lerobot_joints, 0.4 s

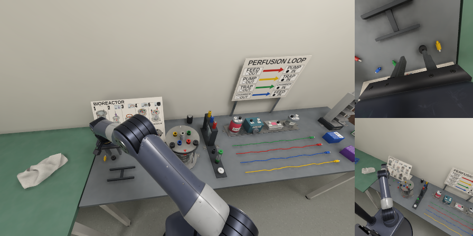R joints -46 67 45 0 67 45, 496 446 73, 0 0 -100, -1 100 0, 46. Torso joints 533. Base. Head -7 44. Camera 23 146 763, 72 -8 -69, -11 -99 0
{"j1.pos": -45.5, "j2.pos": 67.4, "j3.pos": 45.5, "j4.pos": 0.2, "j5.pos": 67.2, "j6.pos": 45.0, "grip.pos": 42, "t1.pos": 532.8, "forward.pos": 0.0, "left.pos": 0.0, "turn_left.pos": 0.0, "pan.pos": -6.6, "tilt.pos": 43.6}

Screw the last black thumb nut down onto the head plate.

{"j1.pos": -46.9, "j2.pos": 73.9, "j3.pos": 36.1, "j4.pos": 0.5, "j5.pos": 70.0, "j6.pos": 41.2, "grip.pos": 42, "t1.pos": 532.8, "forward.pos": 0.0, "left.pos": -0.1, "turn_left.pos": 0.0, "pan.pos": -6.5, "tilt.pos": 43.6}
